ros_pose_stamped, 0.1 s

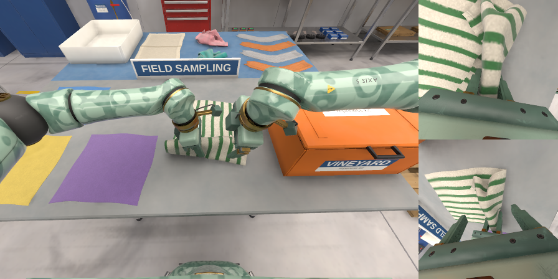R 452 -62 117, 34 24 -91, -94 0 -35, 98. L 474 27 27, 1 -25 -97, -100 -1 0, 31. Base. Head 0 52. Camera 161 0 471, 62 0 -78, 0 -100 0
right_pose: {position: {x: 0.4520, y: -0.0620, z: 0.1168}, orientation: {x: -0.705, y: 0.676, z: -0.041, w: 0.208}}
right_gripper: {position: 0.0983}
left_pose: {position: {x: 0.4736, y: 0.0272, z: 0.0267}, orientation: {x: 0.705, y: -0.698, z: 0.090, w: 0.087}}
left_gripper: {position: 0.0305}
base: {forward: 0.0000, left: 0.0000, turn_left: 0.000}
head: {pan: 0.000, tilt: 0.900}

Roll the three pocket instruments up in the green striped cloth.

right_pose: {position: {x: 0.4518, y: -0.0620, z: 0.1168}, orientation: {x: -0.705, y: 0.676, z: -0.043, w: 0.209}}
left_pose: {position: {x: 0.4735, y: 0.0272, z: 0.0282}, orientation: {x: 0.706, y: -0.697, z: 0.085, w: 0.092}}
left_gripper: {position: 0.0249}
